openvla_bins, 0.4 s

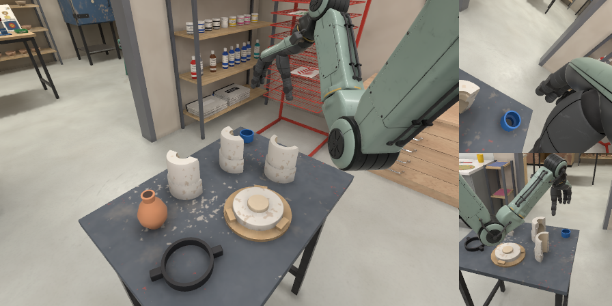R 131 -200 767, -1 81 59, -67 -44 59, 115, tips 19 -13 148, 27 125 149, 5 126 150, -16 126 145. Base. Camera 1364, 1 -81 -59

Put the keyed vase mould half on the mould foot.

128 128 128 128 128 128 255 128 128 128 128 128 128 128 128 128 128 128 128 119 128 128
